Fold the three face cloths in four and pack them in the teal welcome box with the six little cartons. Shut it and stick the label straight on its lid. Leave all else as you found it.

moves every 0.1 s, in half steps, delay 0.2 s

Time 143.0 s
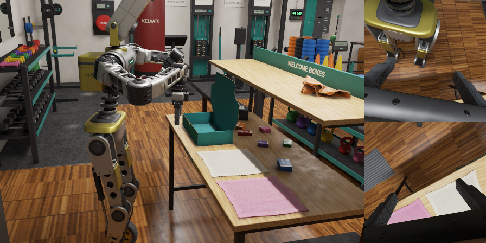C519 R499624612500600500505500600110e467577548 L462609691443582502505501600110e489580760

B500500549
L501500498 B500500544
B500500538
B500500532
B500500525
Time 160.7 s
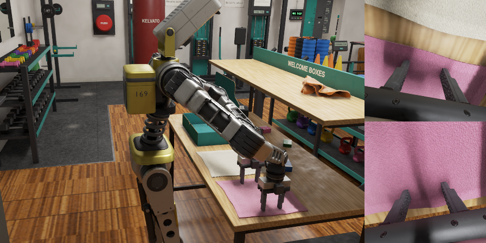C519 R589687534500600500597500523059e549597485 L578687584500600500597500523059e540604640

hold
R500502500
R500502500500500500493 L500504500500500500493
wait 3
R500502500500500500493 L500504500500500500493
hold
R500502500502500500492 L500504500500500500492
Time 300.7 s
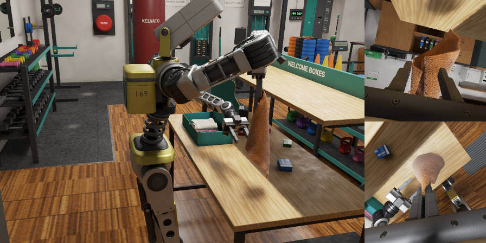C519 R576585570509600501472504404003e556533499 L569640590522537410597500523050e509610693

hold
hold
L504486492500508500497
L506472484500516500493
L507464476500522500500
L507466472500524500500e543488475
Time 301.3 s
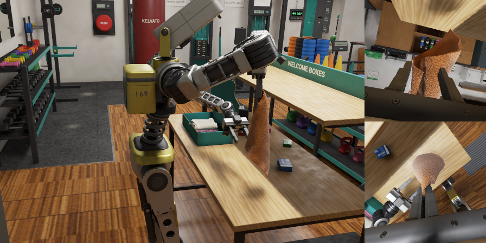C519 R576585570509600501472504404003e556533499 L569638589519537409598500520043e512610692

L503476472500522500500
L499490476500516500500
L497498478500510500500
L497500480500508500497
L497502480500506500500
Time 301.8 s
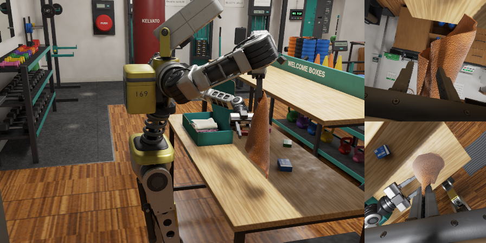C519 R576585570509600501472504404003e556533499 L570632582503537407600500503043e519608686

L498504482500504500500
L496504482
L498504482500502500500
L498504482
L498504482
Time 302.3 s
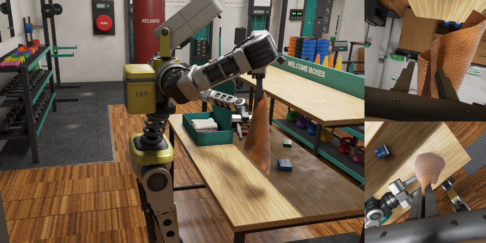C519 R576585570509600501472504404003e556533499 L569633577498537407600499498040e522609682

L498504482
L500504484
L500504488
L500502490
hold
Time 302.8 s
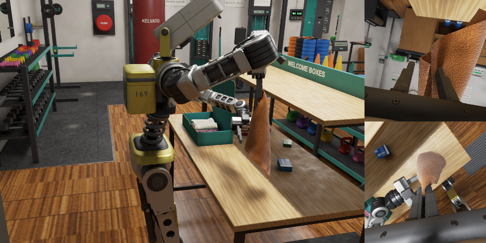C519 R576585570509600501472504404003e556533499 L569634572497537407600500497040e524610679

hold
hold
hold
hold
hold
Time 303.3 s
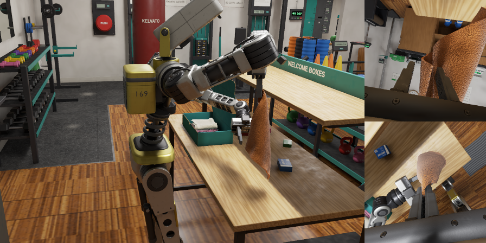C519 R576585570509600501472504404003e556533499 L569634571497537407600500497040e524611678

hold
hold
hold
hold
L498502498
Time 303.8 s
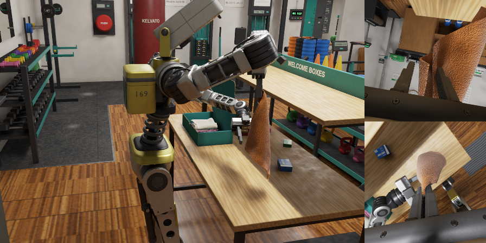C519 R576585570509600501472504404003e556533499 L569634571498537407600500497040e524610678

L498504496500500500497
L498506494
L500506492
L500506492
L498506492500500500497
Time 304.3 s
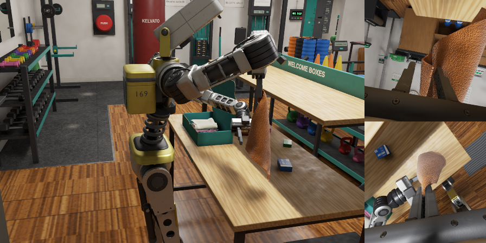C519 R576585570509600501472504404003e556533499 L569635570498537407600500497037e524611677

L498508492
L500508492
L500506494
hold
L498502498
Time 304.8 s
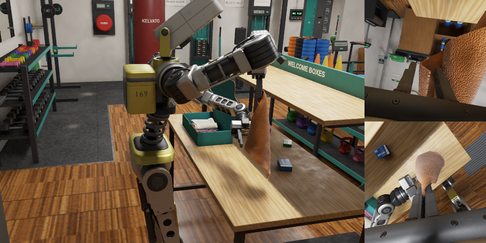C519 R576585570509600501472504404003e556533499 L568637568497537407600500497034e525612676

hold
hold
hold
hold
hold
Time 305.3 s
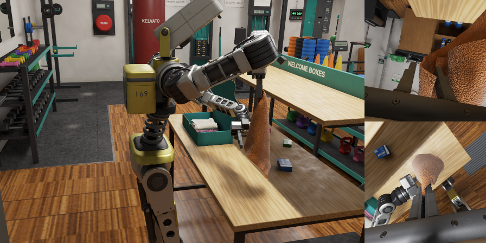C519 R576585570509600501472504404003e556533499 L568637568498537407600500497034e525612676

hold
hold
hold
hold
hold
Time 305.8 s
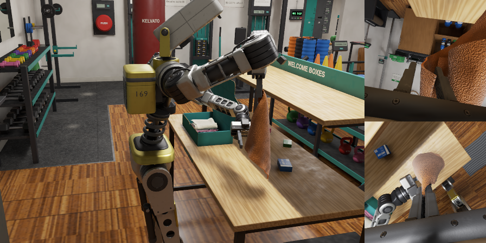C519 R576585570509600501472504404003e556533499 L568637568497537407600500497034e525612676

hold
hold
hold
L500500500500500500491
hold
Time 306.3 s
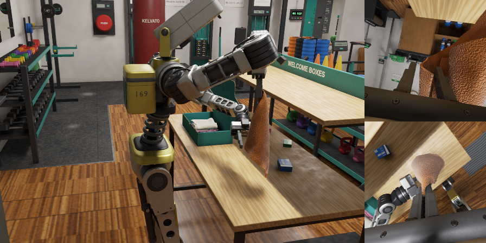C519 R576585570509600501472504404003e556533499 L568637568498537407600500497034e525612676

hold
hold
hold
hold
L500500500500500500490
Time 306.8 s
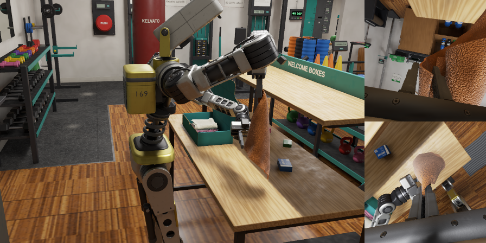C519 R576585570509600501472504404003e556533499 L568637568498537407600500497025e525612676

L500500500500500500491
hold
hold
L500500500500500500493
hold
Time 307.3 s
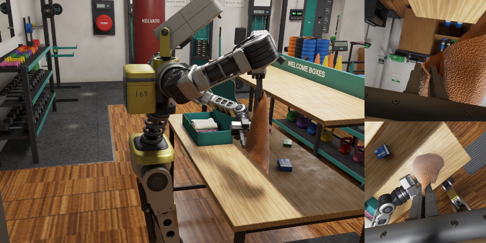C519 R576585570509600501472504404003e556533499 L568637568498537407600500497016e525612676

hold
hold
L500500500500500500495
hold
hold
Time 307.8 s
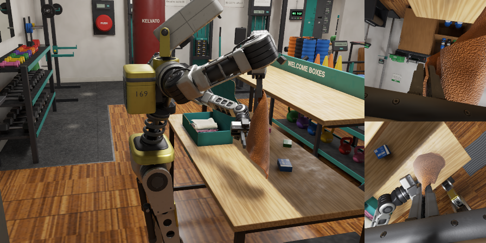C519 R576585570509600501472504404003e556533499 L568637568498537407600500497003e525612676

hold
hold
hold
R500504498502508502500 L498498512508498500500
R500508498502516502500 L495494524514494502500e509462530
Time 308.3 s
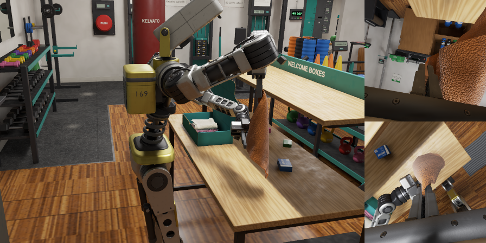C519 R576585570509600501472504404003e556533499 L568637568498537407600499497003e525612676

R498512496500522502500 L493492538520492501500
R498514496500524502500 L491492544524492501500
R498516496502526502500 L489490546528492501500
R498518494502528502500 L489486546528492503500
R498518494502528502500 L491486546528492503500
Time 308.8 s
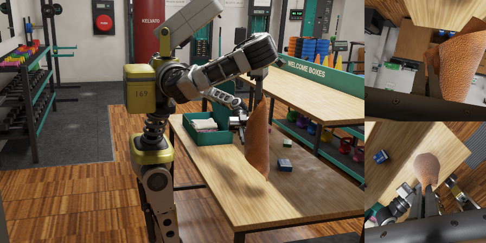C519 R576588570508600501458504409003e556533499 L567636575502549413600500502003e526603683

R500518494502526502500 L493486546526490501500
R500518494500526502500 L493484546526490501500e505444520
R498520496500528502500 L493484544528492503500
R498520496502526502500 L495482544528492503500
R498520494502524502500 L497480542526492503500
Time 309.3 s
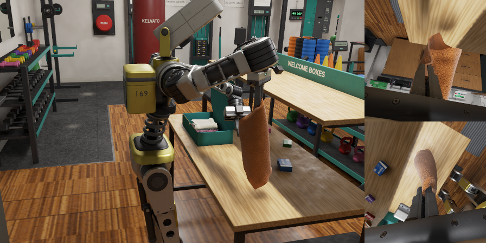C519 R576593568506600501437504422003e556535497 L564632587508569428599500511003e527588691

R498522494500524502500 L497480542526494503500
R498522496500522502500 L495478542526496505500
R500522496500522502500 L495476542526496505500
R500524494500522502500e500500500 L497474542526496505500
R498526496500520502500 L497472540526496505500
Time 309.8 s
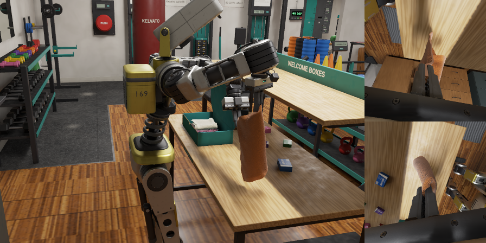C519 R575598567504600501421504439003e557536497 L563627599509585448599500517003e528576693

R498524496500520502500 L497470540526496505500
R498526496500520502500 L497470540526496505500
R498528494500522502500 L497468540526496505500
R498528494500522502500 L497466540526496507500
R500526494500520504500 L497466538526496505500e504456490
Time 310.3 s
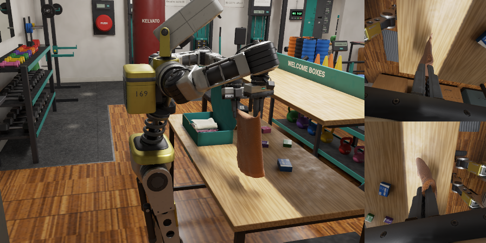C519 R575605566502600500411502455003e557537496 L562619610506595471598500520003e529565692

R500522494498516502500 L499474530520496503500
R500516494498512500500 L501482524514498504500
R500510492496506500500 L498490516
L500496510504500500500
hold
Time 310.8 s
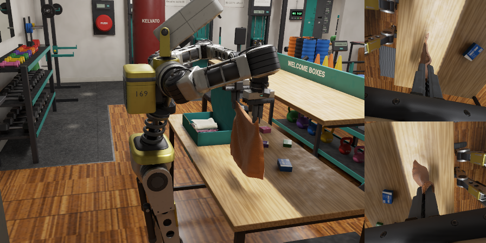C519 R574611566500600502405501470003e558540496 L562612618503599490597500523003e531557689

hold
hold
hold
hold
hold
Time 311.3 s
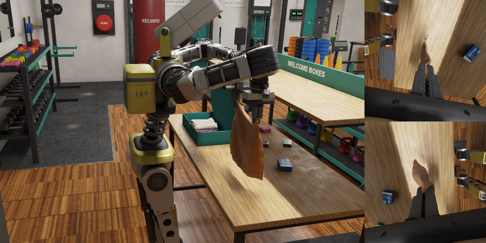C519 R574611566500600502404501471003e559540496 L562611618503600491597499523003e531556689

hold
hold
hold
hold
hold
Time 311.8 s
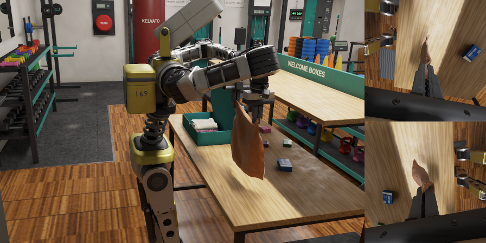C519 R574611566500600502404501471003e559540496 L562611618503600491597499523003e531556689

hold
hold
hold
hold
hold
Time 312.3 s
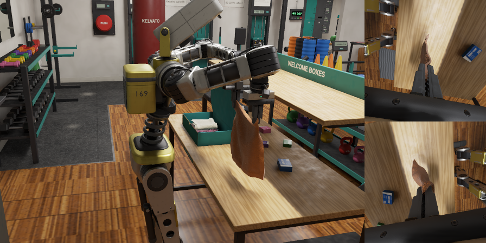C519 R574611566500600502404501471003e559540496 L562611618503600491597499523003e531556689

hold
hold
hold
hold
hold
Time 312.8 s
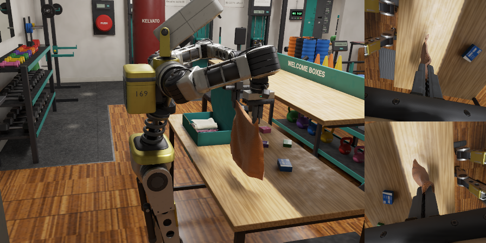C519 R574611566500600502404501471003e559540496 L562611618503600491597499523003e531556689

R494502490494496502500 L492502502502498504500
R482502488494494506500 L482506496506498508500
R470504487492492510500 L472508491508500512500
R462504487494490512500 L464508485508500516500
R454502487494490512500 L456510485504500516500
R446502485494490512500 L448510483500500514500
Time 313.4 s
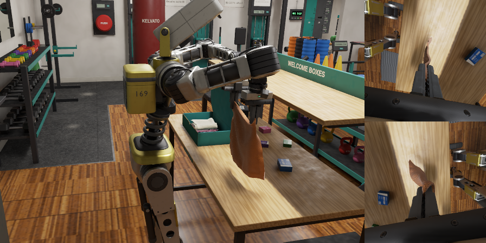C519 R570612565496600500405496468003e559540496 L558612616498600495597503523003e533556687

R434504484496492514500 L435510482498500514500e502502498
R425508482496494516500e492500488 L425510480496500516500
R425510480496494516500 L423510482496502516500
R429510480496494514500 L428512484496502514500
R444514484496494514500 L442514488494500514500
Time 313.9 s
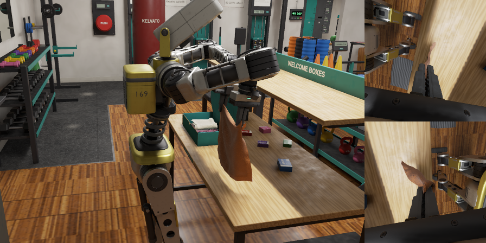C519 R555613562484599497409484462003e557541494 L544614612485599496596516523003e535556684

R462516489496494514500 L460516491494500514500
R480524495498496510500 L480524497496500510500
R494530496 L492532498
R502536496 L500536500
R506538498 L504538502500500500500
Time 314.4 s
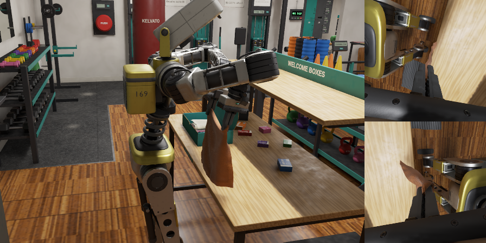C519 R543617559474596494413474459003e558543493 L531618609474596494594527522003e535560684

R514536502498500498500 L514538504500500498500
R524534503 L522536505
R536534505498500496500 L532536509500500498500
R544534507500502496500 L542536511500500498500e500512502
R550534511500502496500 L550534513500500496500
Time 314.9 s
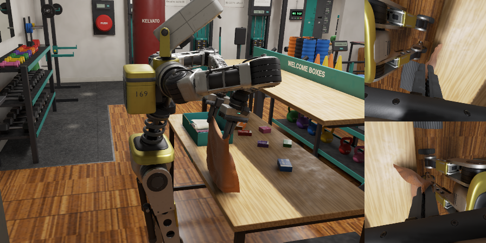C519 R545626559474596494412474460003e561548495 L534627610475597494594526522003e536566684

R554532511 L554534513
R556532510498500496500 L554534513500500498500
R554534511498502496500e515508524 L552536515500500496500
R550536509500502496500 L548536513
R548536509500502496500 L546538513500500496500
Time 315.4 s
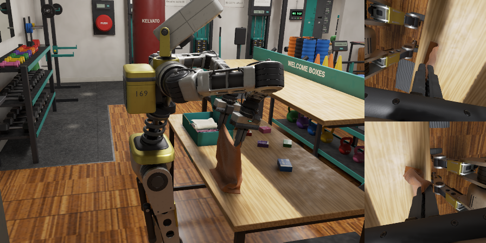C519 R558635562477597495411476462003e565552500 L547636613477597494594524523003e537570683

R544536507500502496500 L544538511500500496500
R542538507498502496500 L542540511500500496500
R542540507498502494500 L540542511502500494500e508512486
R542540507500502494500 L538542511
R540540507500502496500 L540542509500500496500
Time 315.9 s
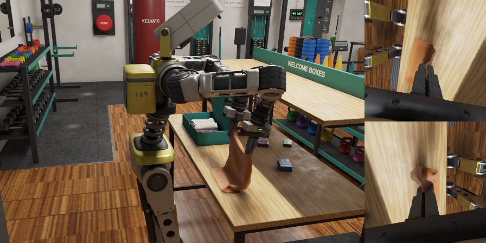C519 R570645565479598496409479464003e569556506 L559645616480598495595521523003e538575681

R540540507500504496500 L540544511500500494500
R540540507500504494500 L538542511
R540540507 L538542511500500494500
R540540507500502494500 L538542511502500494500
R542538507 L540540511
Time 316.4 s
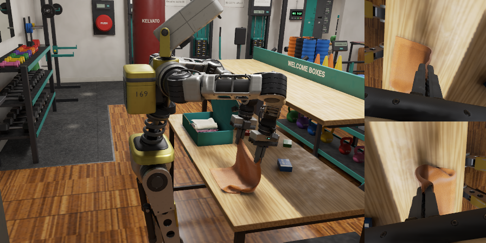C519 R581655568483599497407483467003e571562511 L569656618483599496596517523003e539579677

R540536507498502496500 L540538509500500496500
R540536507500504494500 L540538511500500494500
R540536507 L538538511
R540534507500502496500 L538538511502500496500
R540534507500502496500 L538538511502500494500
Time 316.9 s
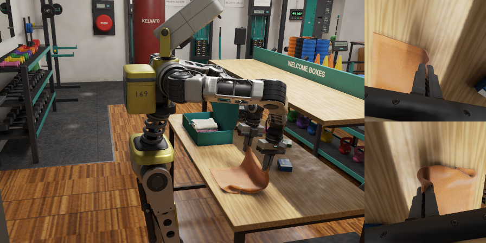C519 R591665570487599497406487470003e573570517 L579666621487599497596514523003e541585672

R542532507500502494500 L538536511
R540532507500502494500 L538534511500502494500
R540532507500502496500 L540534511
R540532507500502496500 L540536511502500494500
R540530507500502496500 L538534511
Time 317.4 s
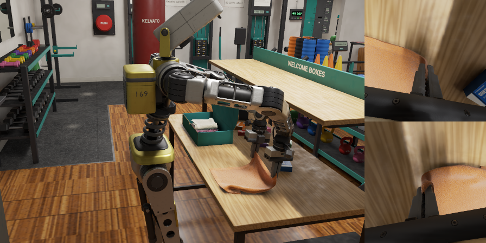C519 R601674572490599498405490472003e574578524 L589675623490599497597510523003e542591664

R532524505500502496500 L530526509502500496500
R522516503500502496500 L522520507
R512508500
L504506504500500498500
hold
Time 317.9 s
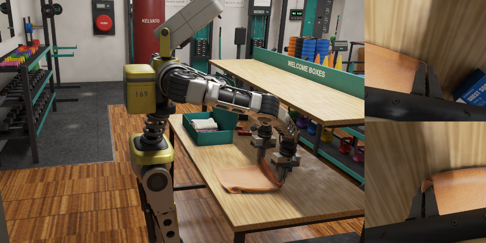C519 R609681574493600499404492474003e573585531 L598682625492600498597508523003e543596654

L500502502
R502500498498500500510 L500502502500500498510
R504500498498500500504 L502502502500500498506
L502500502500500500519
R502498502500500500497 L502498500
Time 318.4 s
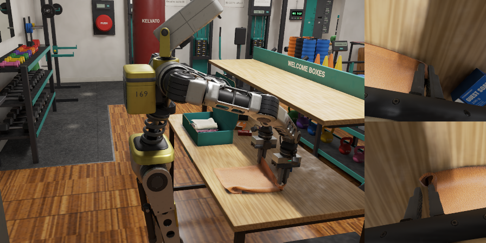C519 R610681574493600498404493474013e573585532 L598682625493600498597507523014e543597654

R502496502502500498510 L504498500500500500517
R502492502 L504494500500500496500
R502488500500500496500 L502488500500500496503e502484516
R504478500500500494500 L500478502502500494500
R506470498502500494500 L502470500502500494504
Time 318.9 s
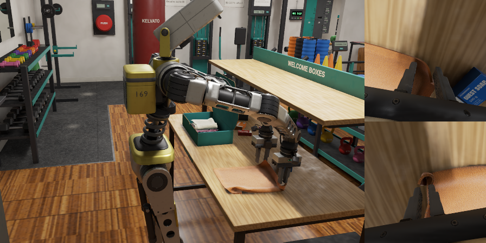C519 R610680574494600499404494474014e573585531 L599681625495600498597506523036e543596654

R506464496502500494500 L502468500502500494500
R504466496502500494511 L502466500502500494504
R500470494 L496470500
R492476488500500498510 L488476500500500498505
R481480474500502500500 L478480499
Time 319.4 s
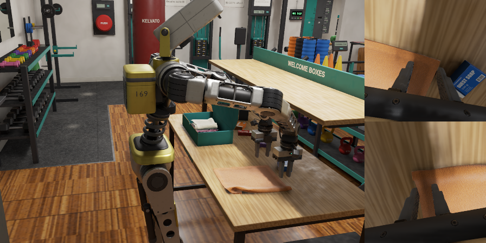C519 R612672573500600500403500474025e574578527 L600673625500600500597500523044e544590661

R471480465500502500510 L468480497500500500504
R461482451500502500500 L456482495
R452484441500502500511e480480427 L448482495500500500505e491474538
R444484433e474492415 L440484494
R442486432500502502504e466496411 L436486492
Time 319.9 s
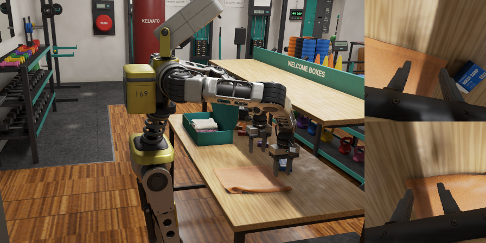C519 R604667564501600500403501476056e573571516 L591668625501600500597499523058e542585669

R452490443e468500431 L444492493
R465496459e477498455 L460494497
R481498478 L480498499
R494500492 L494500500500500502503
hold
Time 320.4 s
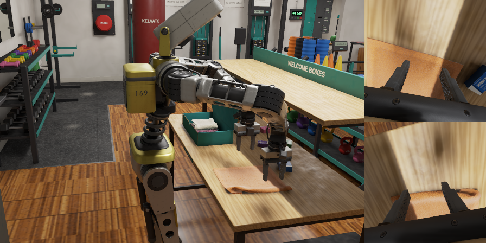C519 R592664550500600500403500477060e565569497 L578665623501600500597499523058e539580677

hold
hold
hold
R500500502500492500500 L492502492500492500500
R500502506500484500500 L484502482500484500500
R500502510500474500500 L477500473500474500500
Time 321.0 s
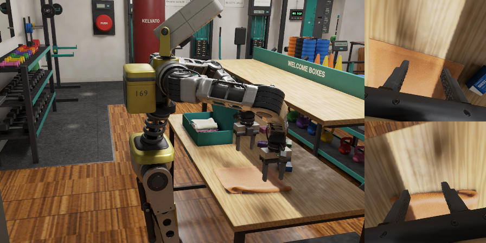C519 R592664550500600500403500476060e565569496 L577665623500600500597500524061e539580677

R502502514500468500500 L473500469500468500500
R502504518500466500500 L473500467500466500500
R503504520500466500500 L473500469500466500500
R503506522500466500500 L475500469500466500500
R503506524500468500500 L475502469500466500500
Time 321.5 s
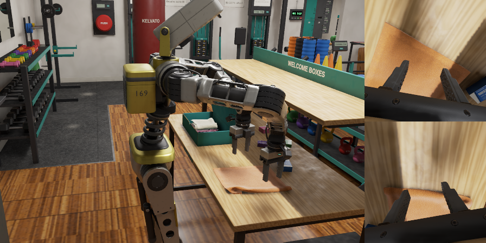C519 R592665553500600500413500452060e566570498 L571665616500600500587500549061e540582675

R503508528500468500500 L477502469498466500500
R505510528500466500500 L479502471498466500500
R505510530500466498500 L479502469500466500500
R505510530500466498500 L481502468500466500500
R505512530500466500500e511504530 L483502470500466500500
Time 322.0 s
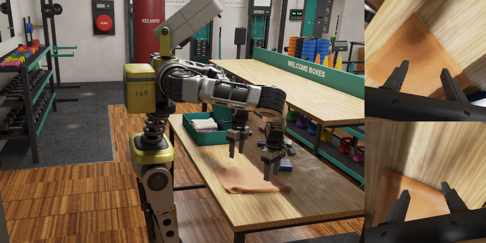C519 R593667560500600500432499427060e569572504 L565665608501600499568500573061e541585672

R505512534500466502500e511504536 L485504470500466500500e507506480
R507512536500466500500 L485504470500466500500
R507512536500466500500 L487504470500466500500
R507514536500466500500 L489504470500466502500
R507514538500468500500 L489504470498468502500
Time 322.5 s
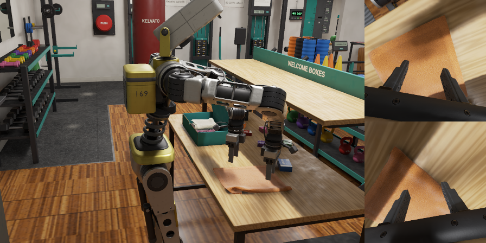C519 R595670569500600499458499409060e572574513 L560666599501600500542500591061e543587666

R507516538502468500500 L491504472500466500500
R509516540502466500500 L493508472500466500500
R513518546500466500500 L495518470500468500500
R519522554500468500500 L495532468500468500500
R526526557500468500500 L495548468500468500500
